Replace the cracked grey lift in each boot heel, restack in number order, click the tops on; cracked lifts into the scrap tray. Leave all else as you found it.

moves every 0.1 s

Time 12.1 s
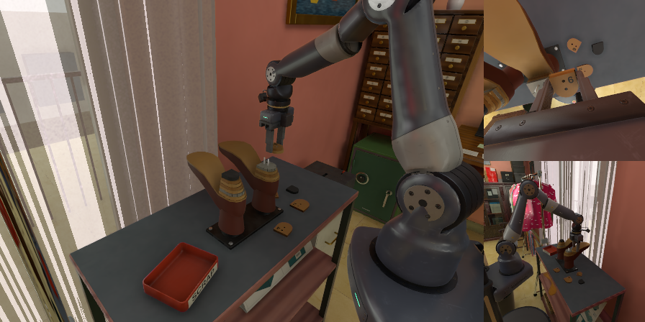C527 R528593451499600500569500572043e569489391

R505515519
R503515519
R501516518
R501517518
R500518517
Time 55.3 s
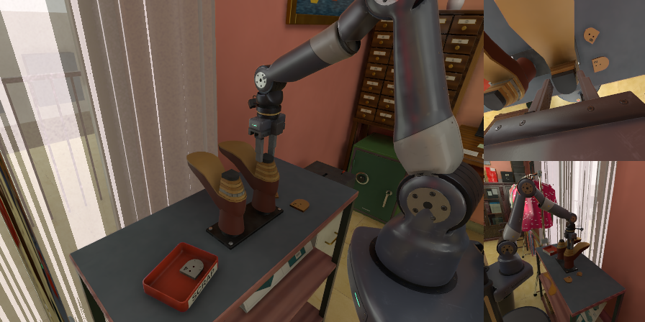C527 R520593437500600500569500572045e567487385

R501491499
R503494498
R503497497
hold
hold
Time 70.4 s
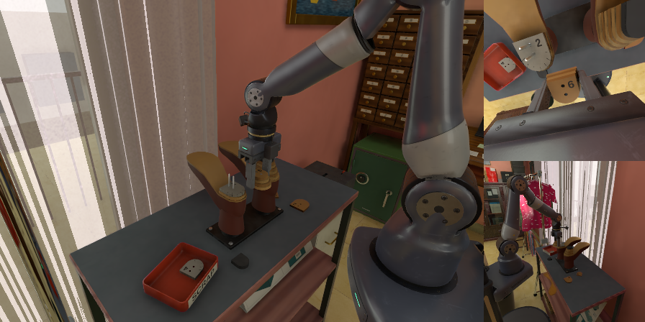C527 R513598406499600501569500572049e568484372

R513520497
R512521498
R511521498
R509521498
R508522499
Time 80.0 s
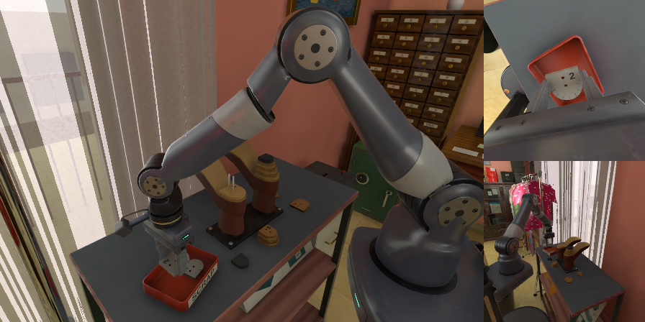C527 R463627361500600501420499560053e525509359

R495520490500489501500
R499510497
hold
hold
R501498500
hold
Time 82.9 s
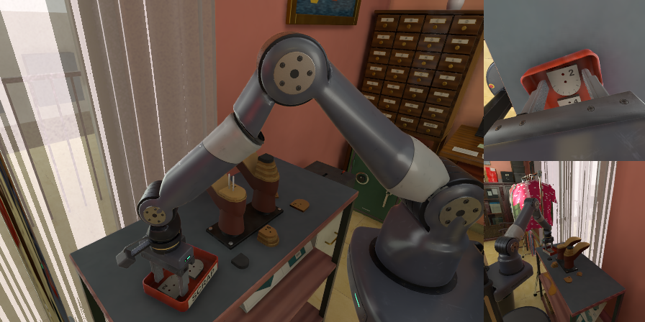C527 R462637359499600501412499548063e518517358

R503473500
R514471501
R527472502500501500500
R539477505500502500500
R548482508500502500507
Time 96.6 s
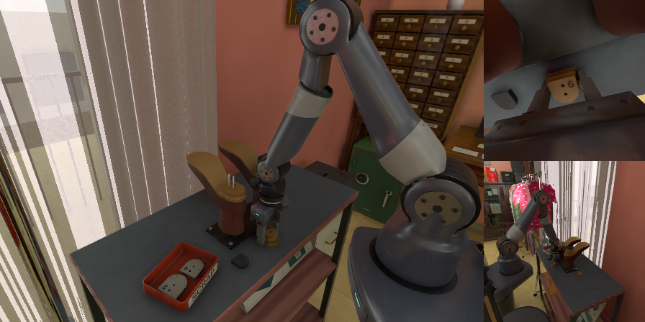C527 R521642404499600501569500572049e541503391

R500500500500500500490
R500500500500500500490
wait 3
R501495500
R501489500
R501481500
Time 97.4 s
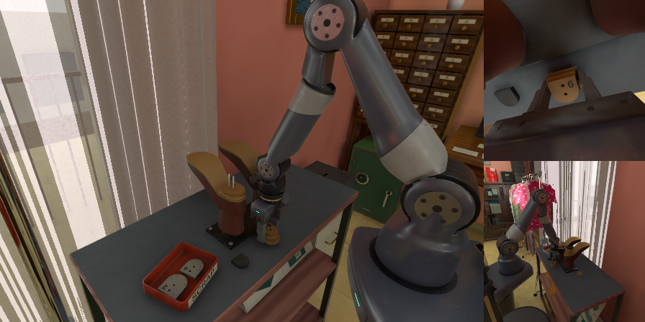C527 R521639405500600501569500572049e543501390

R500475500
R500471500
R500471500
R500472500
R500471500
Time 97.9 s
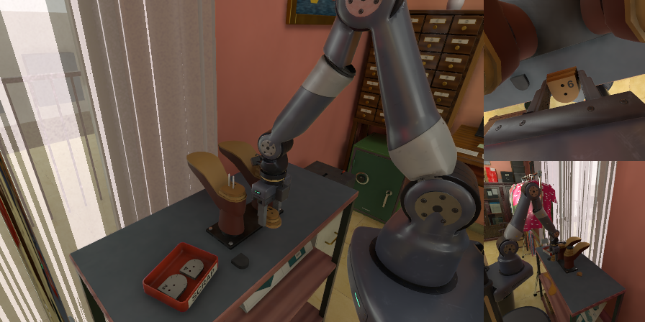C527 R521624405499600501569500572049e554492383

R498471500
R497472501
R495472501
R493472501
R492473502
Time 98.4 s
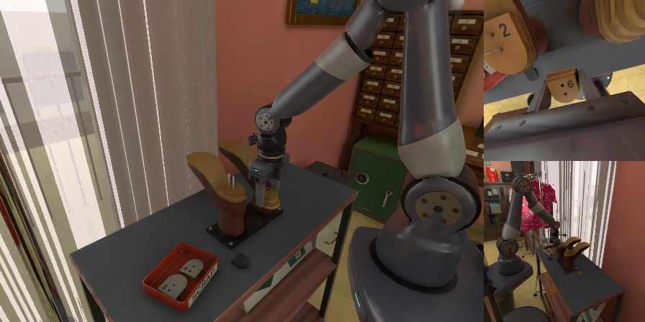C527 R519608405499600501569500572049e564486375

R491474502
R489474502
R486474503
R485476503
R483478503500501500500
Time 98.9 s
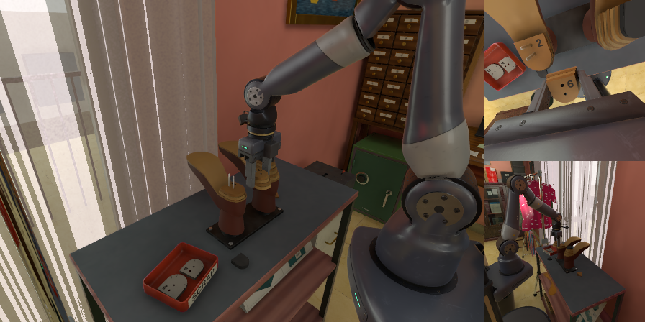C527 R512594406500600501569500572049e568483372

R481480504
R479482504
R477486505
R476491505
R476500504
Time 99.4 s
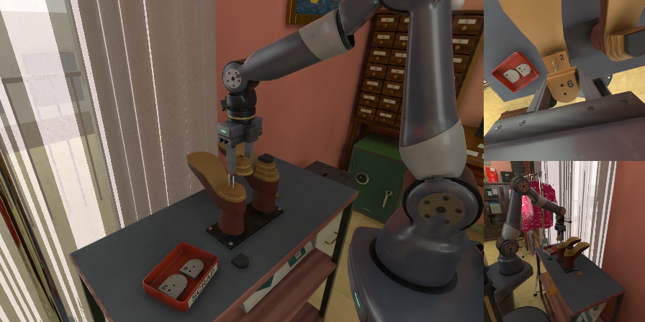C527 R499587409500600501570500572049e563485373

R480507503
R489508502
R497506501
hold
hold
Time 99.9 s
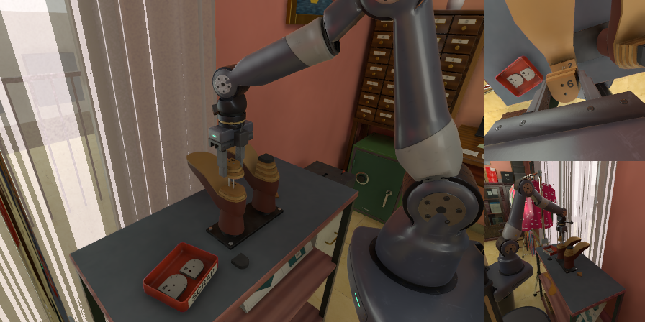C527 R495590410500600501570500572049e558488375

hold
R501501500
R501503500
R501505500
R501505500
R501506500
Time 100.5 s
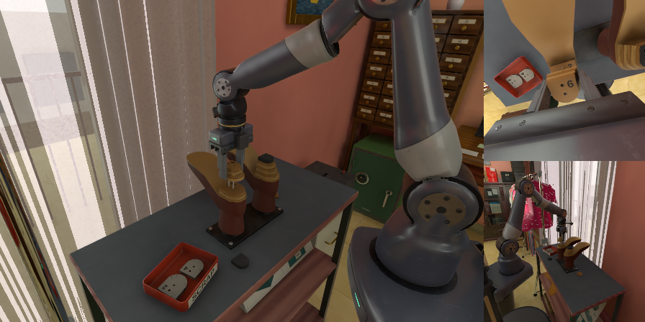C527 R495592410500600501570500572049e557488376

R501506500
hold
hold
R501500500
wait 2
R501504500
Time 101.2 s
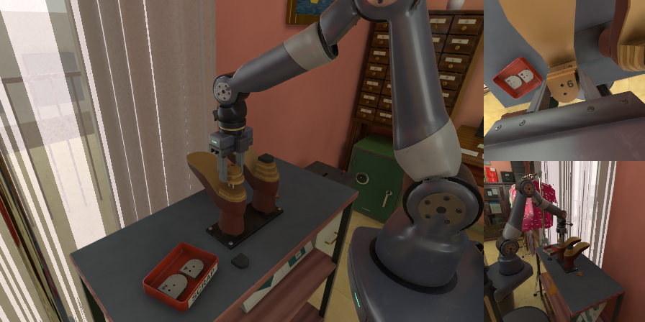C527 R495594410500600501570500572049e557488376

R501509500
R501512500
R501512500
R501510500
R501508500
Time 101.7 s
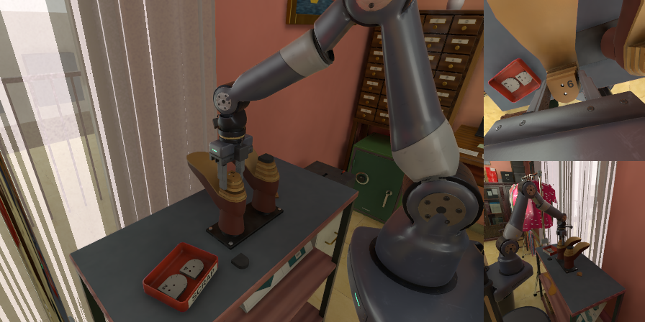C527 R495600410499600501570500572049e554490377

R501505500
hold
hold
R501500500500501500514
hold
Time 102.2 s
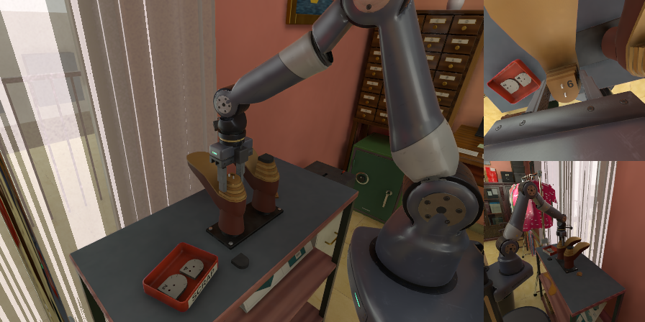C527 R495602410499600501570500571056e553490378

hold
hold
R501495500
R501486500
R500478500
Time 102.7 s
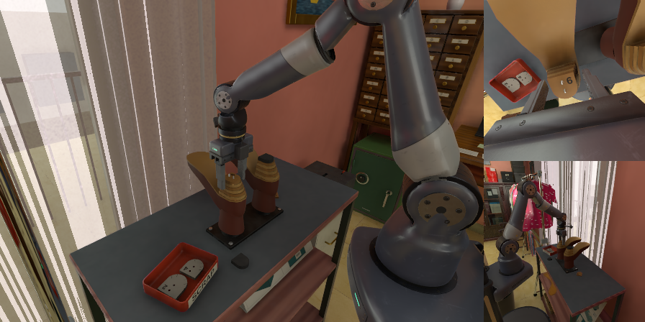C527 R495598410499600501570500571063e555490377

R500473500
R504477498
R510487494
R516502488
R521516480500499500500
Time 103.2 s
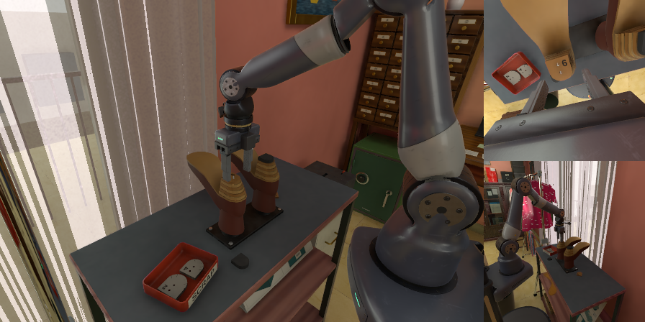C527 R500592406499600501570500571063e561486373

R520527474500499500490
R515533471
R508537471
R503539472
R499541475
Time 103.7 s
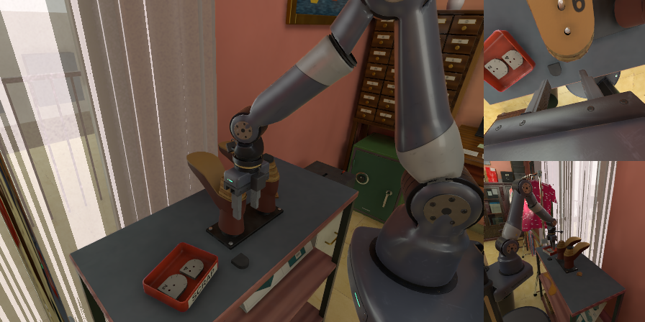C527 R505612390499600501570500572053e556487371

R496542478
R494542482
R494543486
R496538491
R498527496
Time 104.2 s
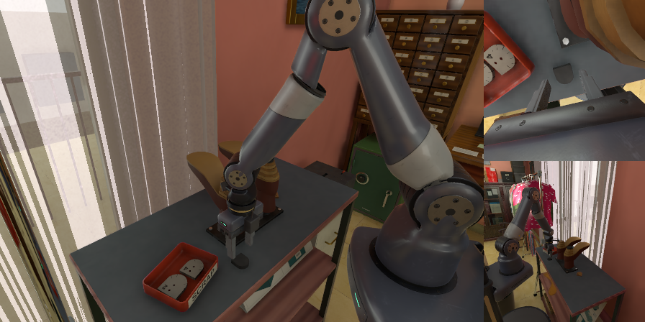C527 R501634382500600501570499572053e538499372

R500516499
R501505500500499500500
R501500500
hold
hold
R501506500
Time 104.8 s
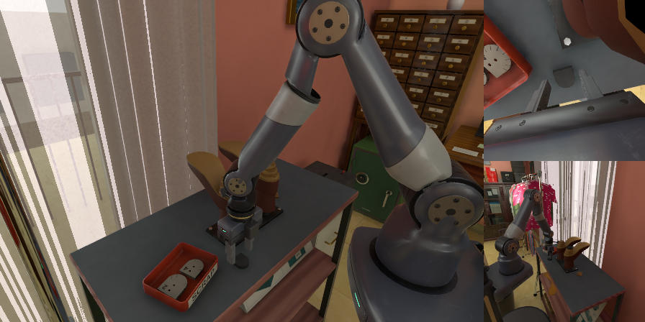C527 R501637382500600501569500572053e535501372

R501512500500499500500
R500512500
R500508500500500501460
R501505500500500501460
R501503501500500500460
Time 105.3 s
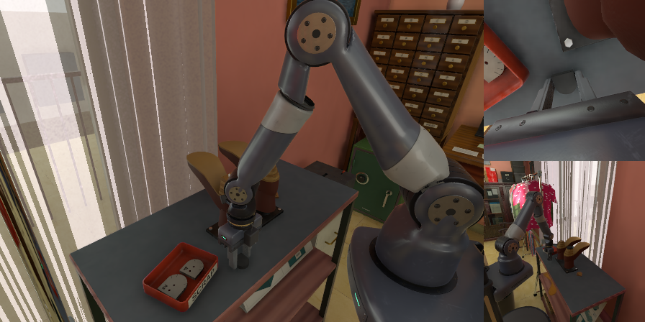C527 R501642382499600501568500573037e531505374

R501501501500500500460
R501500500
hold
hold
R501495500
R501488500
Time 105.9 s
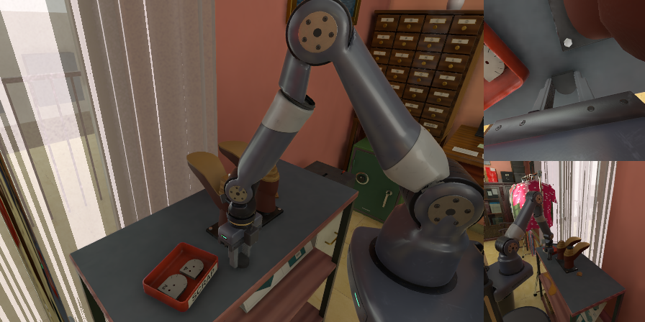C527 R501641382499600501569500573036e531504373

R501475502
R502463503
R503455506
R505452509
R506451513
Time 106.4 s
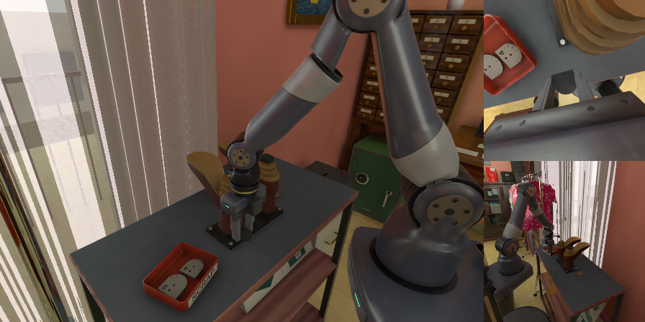C527 R503619385499600501568500573036e547492370

R505454515
R504454519
R502456523
R499460526500501499500
R494463529
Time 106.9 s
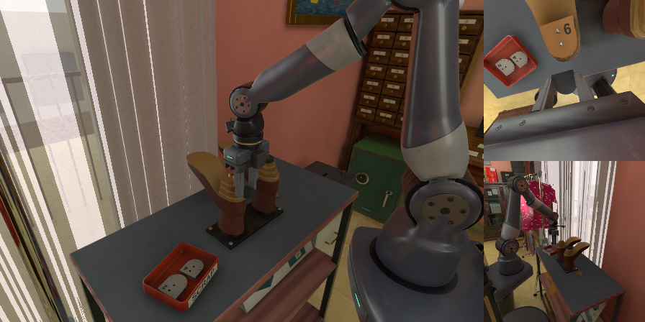C527 R504595397499600501569500572036e564484369

R486470532
R479479532500500500500
R478492525
R482504516
R490507507
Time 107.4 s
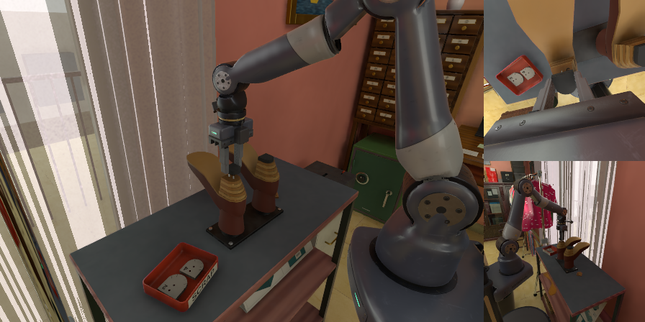C527 R494589410500600501569500572036e559487375

R498505502
R501503500
hold
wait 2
R500500500
R500502500
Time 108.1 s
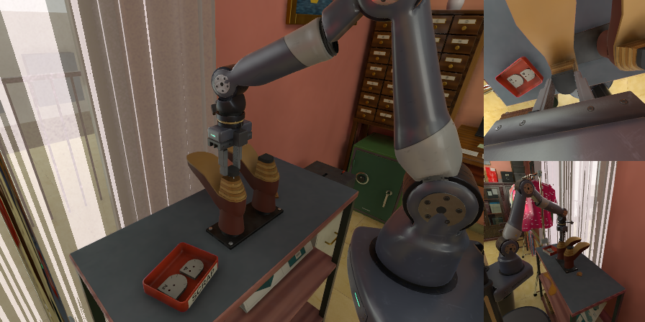C527 R494590410500600501569500572036e557488376

R500504500
R501504500
R501504499
R501504499
hold
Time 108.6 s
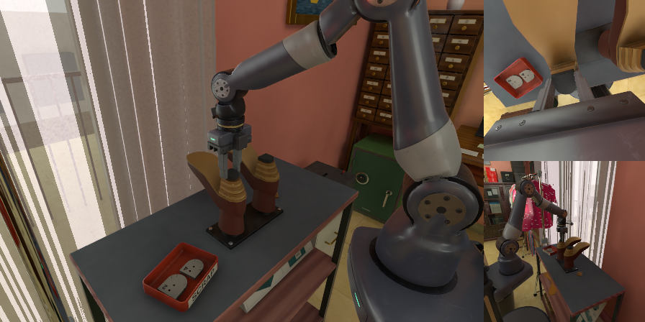C527 R494593410500600501569500572036e556489376

hold
hold
R501500500500500500510
R501500501500500500509
hold
hold
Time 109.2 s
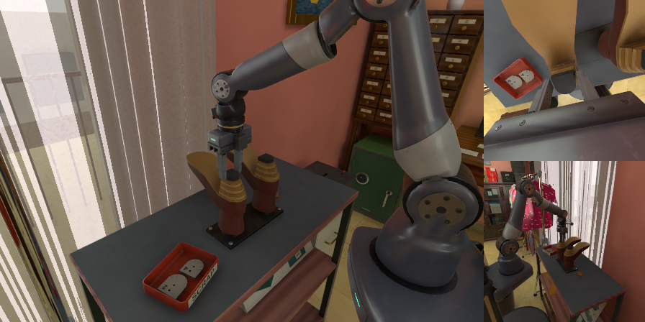C527 R494593410500600501569500572045e556489376

R500497500
R500493500
R502492499
R504494497
R503496497
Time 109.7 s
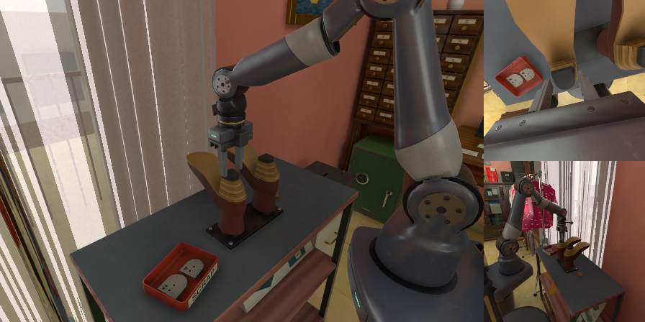C527 R495590410500600501569500572045e558488375

hold
R501500500
R501500500500500500469
hold
hold
hold
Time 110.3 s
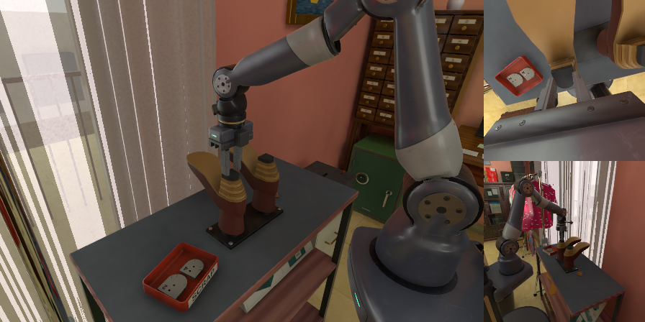C527 R495590409500600501569499572026e558488375

hold
hold
R501500500
R501504500
R501508500
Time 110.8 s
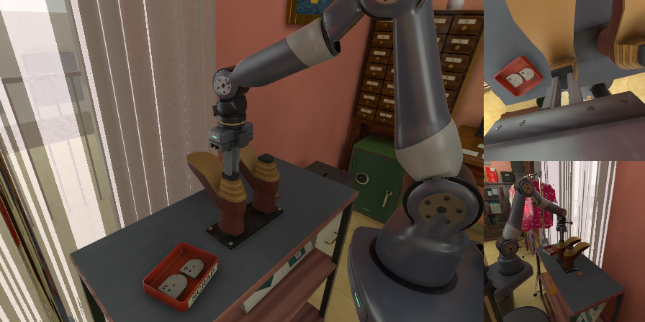C527 R495591409500600501569500572014e558488375

R501509500
R501513500
R500516500
R501518500499500499500
R501519500
